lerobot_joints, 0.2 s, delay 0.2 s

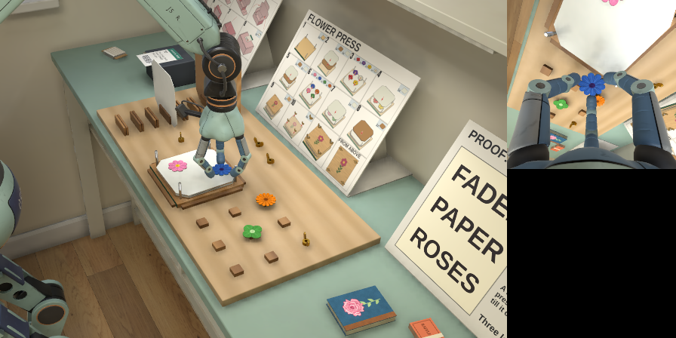R joints 15 34 99 3 40 -33, 485 -134 896, 0 0 -100, 96 27 0, 40, tips 0 -28 147, 25 14 147, -23 13 147. Torso joints 283. Base. Camera 161 -1090 1632, 31 75 -59, 93 -36 3
{"j1.pos": 15.0, "j2.pos": 33.7, "j3.pos": 99.0, "j4.pos": 3.1, "j5.pos": 40.1, "j6.pos": -33.1, "grip.pos": 28, "thumb_x.pos": 0.0, "thumb_y.pos": -27.5, "thumb_z.pos": 146.5, "index_x.pos": 25.3, "index_y.pos": 14.5, "index_z.pos": 146.7, "middle_x.pos": -23.3, "middle_y.pos": 13.4, "middle_z.pos": 146.8, "t1.pos": 283.1, "forward.pos": 0.0, "left.pos": 0.0, "turn_left.pos": 0.0}

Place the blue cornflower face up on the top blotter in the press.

{"j1.pos": 4.8, "j2.pos": 31.1, "j3.pos": 104.1, "j4.pos": 1.6, "j5.pos": 37.3, "j6.pos": -32.3, "grip.pos": 18, "thumb_x.pos": 0.0, "thumb_y.pos": -25.6, "thumb_z.pos": 145.9, "index_x.pos": 22.5, "index_y.pos": 12.9, "index_z.pos": 145.8, "middle_x.pos": -20.5, "middle_y.pos": 11.8, "middle_z.pos": 145.8, "t1.pos": 283.0, "forward.pos": -0.2, "left.pos": -0.1, "turn_left.pos": 0.0}
